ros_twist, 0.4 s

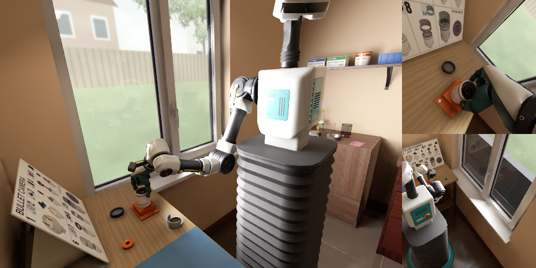R 474 -352 85, 1 0 -100, 25 -97 0, 32, tips 14 14 124, 15 76 125, 6 46 62, -10 42 56, -22 42 51. Base. Camera 742 326 520, -64 -72 -28, -74 68 -5

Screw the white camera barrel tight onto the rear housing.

twist: {linear: {x: -0.001, y: -0.001, z: 0.001}, angular: {x: 0.00, y: 0.00, z: -0.44}}
gripper: {position: 0.017}
thumb: {thumb_x: 0.000, thumb_y: 0.000, thumb_z: 0.000}
index: {index_x: 0.000, index_y: 0.000, index_z: 0.000}
middle: {middle_x: 0.000, middle_y: 0.000, middle_z: 0.000}
ring: {ring_x: 0.000, ring_y: 0.000, ring_z: 0.000}
little: {little_x: 0.000, little_y: 0.000, little_z: 0.000}
cmd_vel: {linear: {x: 0.000, y: 0.000}, angular: {z: 0.000}}
